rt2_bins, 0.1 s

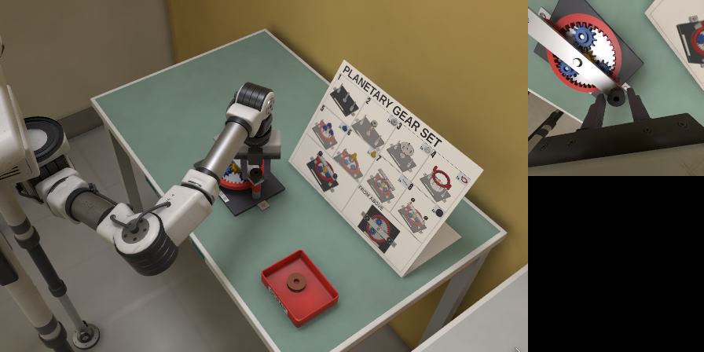R 674 -137 955, 0 0 -100, 90 -44 0, 39. Base. Camera 311 -909 1932, 29 59 -76, 90 -44 0

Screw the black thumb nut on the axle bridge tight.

0 127 128 128 129 128 169 166 128 128 128
